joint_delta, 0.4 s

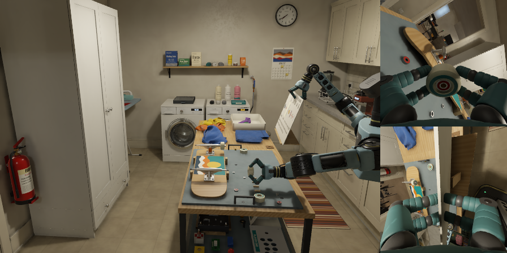R joints 118 67 -70 80 -85 111 -1, 482 -415 412, 42 13 -90, -86 -27 -44, 0, tips 19 -7 107, 19 6 107, -19 6 107, -19 -7 108. L joints 79 22 -116 94 -9 -99 -88, 613 146 105, 93 38 0, 17 -42 89, 35, tips 19 26 111, 19 -26 111, -19 -25 111, -19 25 111. Torso joints 689. Base. Camera 230 1518 738, 45 -85 -26, -88 -47 -1

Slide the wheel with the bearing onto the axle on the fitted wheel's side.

R500500500499500499499500t500510490i500487490m500487490r500516482 L500499500499501500499485t500492497i500514493m500513494r500487494 B493516500
